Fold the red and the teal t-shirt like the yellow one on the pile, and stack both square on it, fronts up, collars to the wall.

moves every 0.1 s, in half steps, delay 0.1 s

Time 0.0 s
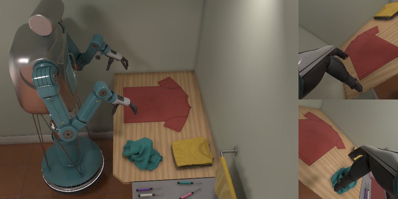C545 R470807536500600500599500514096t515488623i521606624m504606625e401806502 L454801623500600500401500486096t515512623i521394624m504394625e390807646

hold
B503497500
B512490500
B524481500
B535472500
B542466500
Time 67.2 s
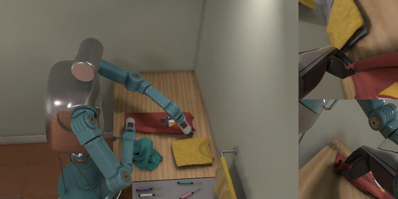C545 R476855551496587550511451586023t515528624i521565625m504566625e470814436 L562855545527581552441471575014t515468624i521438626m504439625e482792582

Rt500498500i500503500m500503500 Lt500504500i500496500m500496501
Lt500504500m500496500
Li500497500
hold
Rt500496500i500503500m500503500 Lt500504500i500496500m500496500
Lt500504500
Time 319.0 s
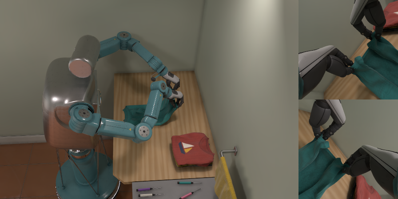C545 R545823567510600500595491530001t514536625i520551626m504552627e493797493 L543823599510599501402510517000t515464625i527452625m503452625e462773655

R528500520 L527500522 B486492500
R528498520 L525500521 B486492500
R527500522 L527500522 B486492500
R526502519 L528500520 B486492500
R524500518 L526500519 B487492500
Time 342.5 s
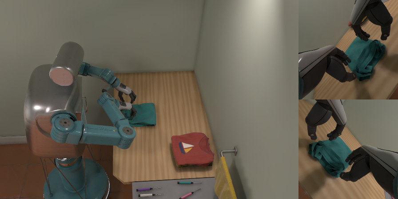C545 R473841561509600501594491532040t515519624i521574625m504575625e475798486 L471842594509600501402509519040t515480624i521425625m504425625e396821647

R519474483500484500500i500501500m500501500e515472465 L514474503500514500500
R523476476500484500500i500501500m500501500e516470456 L518476501500514500500t500502500i500498500m500499500
R530474469498484499500 L522474501503514499500i500499500
R534476462498484499500t501499500i500501500m500501500 L524474502503514499500i500499500m500498500
R537476456497486501500 L527476502502512501500m500499500
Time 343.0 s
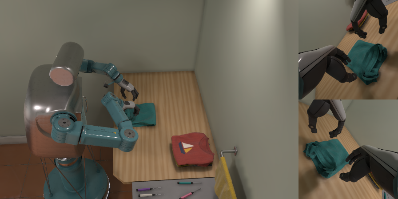C545 R479835555509600501589491545043t515518624i521576625m504576625e479791473 L475835594509600501405509531043t515482624i521424625m504424625e402817650

R538476453500486500500t500498500i500502500m500501500 L529476503500512500500t500501500i500499500m500499500
R540478449500486500500i500501500m500501500 L531478502500512500500
R542478446500486500500i500501500m500501500 L533478503500512500500t500502500i500498500m500499500
R545478445497486501500t500499500i500501500m500501500e488470424 L533478503502512501500
R545480445497488501500t500499500m500501500e485470425 L535480504503512499500m500499500
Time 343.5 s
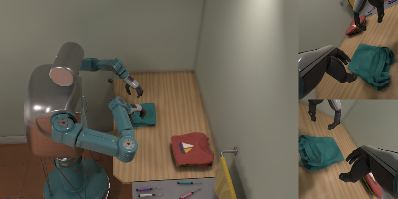C545 R489829542509600502582492556046t515516624i521577625m504577625e478784453 L483829595509600500409508542046t515484624i521422625m504423625e411814649

R545480445500488500500e481472429 L533482503501510498500
R543482444500490500500t500499500i500501500m500501500 L533482503500510500500t501501500i500499500m500499500
R543482444500490500500 L531482502500510500500
R541486448498490499500t500499500m500501500 L530484503500508500500m500499500
R539486451498490499500 L529486503500508500500t500501500
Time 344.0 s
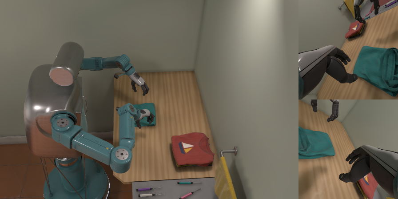C545 R501824528509600502576492564048t515515624i521578625m504579625e472779437 L492824595509600501414507550048t515485624i521421625m504421625e419812648

R532488461500492500500 L524488502503506499500
R517494478 L513494501
hold
hold
hold
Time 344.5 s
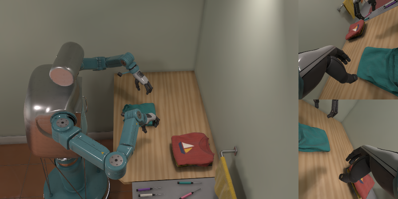C545 R506822521509600502573492568049t515515624i521579625m504579625e469777432 L496822596509600501416507553049t515485624i521421625m504421625e422811647

hold
B501498500
B506491500
B513479500
B521467500
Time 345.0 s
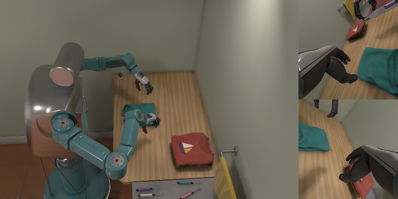C545 R509822518509600502573492568049t515515624i521579625m504579625e473777428 L498822593509600501416507553049t515486624i521421625m504421625e425811643

B527457500
B530452500
B531450501
B530452501
B527457500
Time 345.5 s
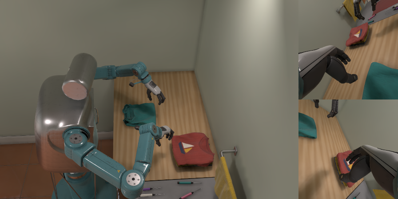C545 R529822495509600502573492568049t515515624i521579625m504579625e492777405 L518822569509600502415507553049t515486624i521421625m504421625e444811620

B522465500
B516475500
B508487500
hold
hold
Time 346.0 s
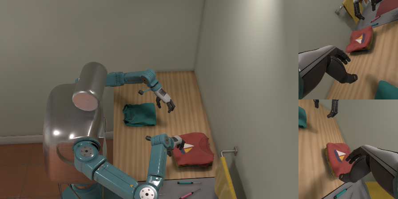C545 R538822484509600502573492568049t515515624i521579625m504579625e501777395 L527822558509600502415507553049t515486624i521421625m504421625e453811609

hold
hold
R501500498
hold
hold
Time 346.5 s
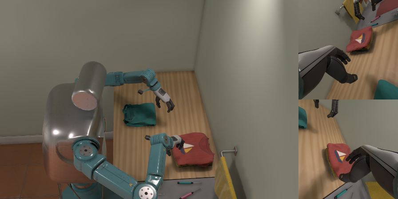C545 R537822485509600502573492568049t515515624i521579625m504579625e501777395 L527822559509600501415507553049t515486624i521421625m504421625e453811610

hold
R507504495503498499500 L508504498498502499500
R515506490505494496500 L516508496496506495500
R521510487506492497500 L520512493494508494500
R524510486507492495500 L523512492492508493500
R525512484509492496500 L526514492491508495500
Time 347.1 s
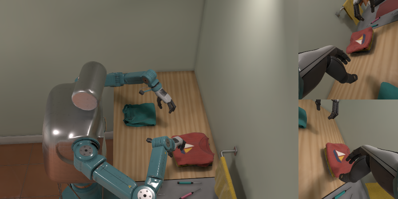C545 R541823483511599506570488571049t515515624i521579625m504579625e498779392 L530824558512599498418511556049t515486624i521421625m504421625e453813608

R526512483510492494500 L527514490491510495500
R529512482510490494500 L528514491492512493500
R531514483510490494500 L530516492492512491500
R531514483510490494500 L533516491491510492500
R532514481510490494500t500502500i500499500m500499500 L532516488491510492500t500499500
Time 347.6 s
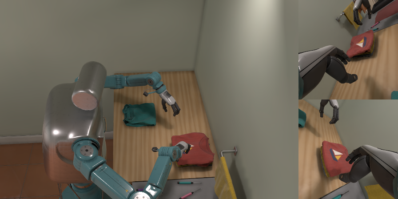C545 R548827479515598516563479575049t515515624i521579625m504579625e494781387 L538828555517598489425521563049t515486624i521421625m504421625e455815605

R533516479510488494500t500501500 L534516489489512491500i500501500m500501500
R533516479511488493500 L534518489489512491500
R534514480511488493500 L534518489489512491500
R534514480510490494500 L534518489492512491500
R533516479510490494500 L533518491492512491500
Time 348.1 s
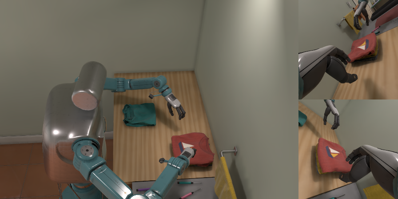C545 R557830474518595527553468578048t515516624i521578625m504578625e493782386 L547832552522595477434532568048t515485624i521422625m504422625e458818600

R532516481511490493500 L531516490491510492500
R531514483511490493500 L529514489491510492500
R528512484508490493500t500501500 L528514491492510493500
R525512484507490495500m500499500 L527514493492510493500t500495500i500503500m500502500
R524512486507492495500 L525514493492508493500t500499500i500500501m501500500
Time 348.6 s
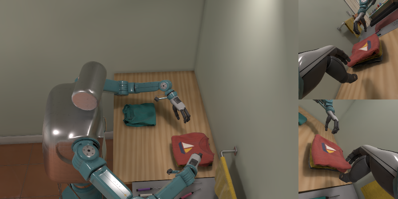C545 R565834470520591537545458579047t515516624i521578625m504578625e492790388 L555836549526591468443541571048t515485624i521422625m504422625e463818594

R523510488507492495500 L523512492494508494500
R519508490505494496500 L520510493495506497500i500499500
R511504493504496498500 L511506497497504498500
L503502499m499500500
hold
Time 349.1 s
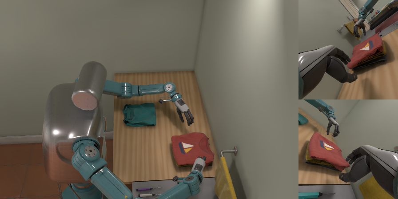C545 R569836467520588543539453579046t515516624i521578625m504577625e492796390 L560838547527588462449547572046t515484624i521422625m505422625e467818590

hold
R500502500
R503500502500502500500i500499500 L504500498
R510498503501504498500 L510500494498500499500
R515496506504506498500t500502500m500499500 L518500489497500498500
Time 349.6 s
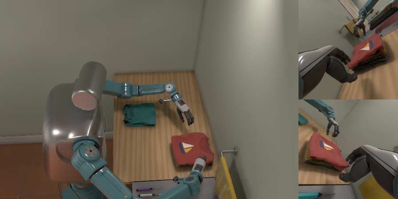C545 R570835468521588542540453578046t515516624i521577625m504577625e492796391 L560838547528588461449547572046t515484624i521422625m504422625e468818590

R518498508505506496500t501508499i500496499m500497499e507500508 L520502489496500495500
R521498512505506496500t500502500i500499500m500499500 L523502488496500495500
R523498513505508496500t500507499i499495500m500497500 L524502486495498497500
R522498515506508497500t500499500i500501500m500500501 L525502484493498496500
R522500515506508497500t500504500i500497500m500498500 L523502483494500494500
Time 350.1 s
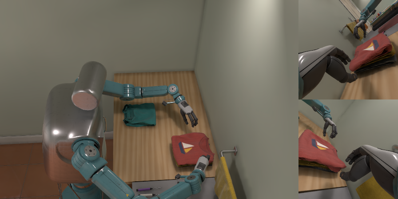C545 R576835471527585545543448574037t515522624i521573625m504575625e494797394 L567838543531585457450552569046t515484624i521422625m504422625e472817584

R521500516506508497500t500498501i500500501 L523502483496500495500
R519500515505510496500 L522502482496500495500
R518502517505508496500 L519506483495500497500
R518504517 L517508482497500498500
R515510518503502499500 L517510482
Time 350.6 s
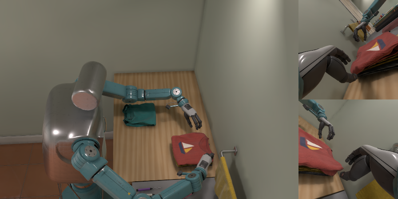C545 R581835475532582547546443568038t515521625i521574626m504574625e496800398 L572840539533582454452557567046t515484624i521422625m504422625e476815579

R514514515 L514512483
R512518516 L511514485
R510518515 L510514487
R506512513 L506510490
R503506506 L503506495
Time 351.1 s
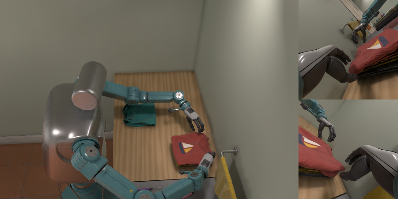C545 R584839479532582547546443568038t515521625i521574626m504574625e498803404 L575843535533582454452557567046t515484624i521422625m504422625e479813574

hold
L500500500
hold
hold
R501504503 L502504497
R503508506 L506508494
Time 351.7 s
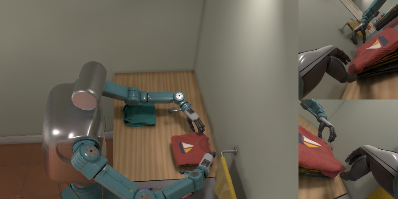C545 R584839479532582547546443568038t515521625i521574626m504574625e498803405 L575843534533582454452557567046t515484624i521422625m504422625e480813574

R504512509 L507510492
R505514512 L508512491
R506512510 L506512490498500499500
R504510509 L505510491
hold
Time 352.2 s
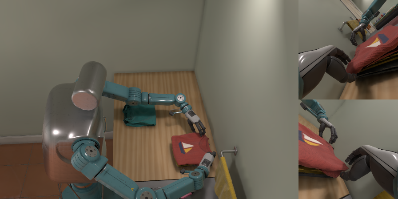C545 R585842482532582547546443568038t515521625i521574626m504574625e499805409 L577846532534582453452558566046t515484624i521422625m504422625e482811571

hold
R500500500
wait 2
Rt500502499i500497499 Lt500499500i500501500
Rt500507499i500494499m500498500 Lt500494500i500504500m500502500
Rt500502500i500497500m500499500 Lt500498500i500502500
Rt500505499i500496499m500498499 Lt500496500i500503500
Rt500497500i500502500m500499500 Lt500490498i500507499m500504499
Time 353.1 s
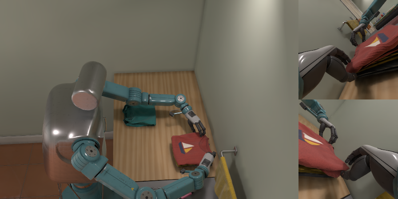C545 R585843482532582547546443568031t515525624i521569625m504572625e499805409 L577846532534582453452558566041t515480624i521425625m504424625e482811571

Lt501487498i500509499m500505499
R502500501t500498501i500501501m500501501 L501500498t501484497i500510498m500507499
Rt500505500i500497500m500499500 Lt501488497i500508498m500506499
Rt500501500i500498500m500498500 Lt500495499i500504499
Rt500505499i500496499m500497499 Lt499501501i500501500m500502500
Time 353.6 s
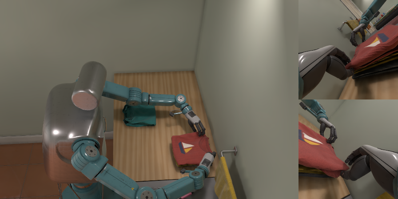C545 R585843482532582547546443568029t515526624i521568625m504571625e499805409 L577846532534582453452558566014t516463621i521437623m504432624e482811570

Rt500508498i500494499m500496499 Lt499504502i500499501
Rt500499500i500501500m500499500 Lt499507502i500497501m500500501
Rt500503500i500498500m500499500 Lt499509502i500495501m500498501
Rt500496502i500502501m500499501 Lt500509501i500495501
Rt500502500i500498500m500499500 Lt500506501
Rt501509497i500493498m500496499
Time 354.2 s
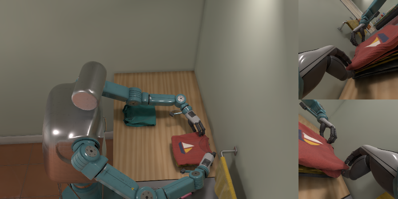C545 R585843482532582547546443568024t515528624i521566625m504568625e499805409 L577846532534582453452558566028t515474624i521432625m504431625e482811570

R501500503t499500500i501500500m500499500 Lt500499500
Rt500503500i500498500m500499500 Lt501492499i500504500m500502500
Rt500507498i500496499m500498499 Lt501485497i500508498m500504499
Rt502516495i499490497m500495498 Lt501482495i500511497m500505498
Lt501485496i500509498m500505499
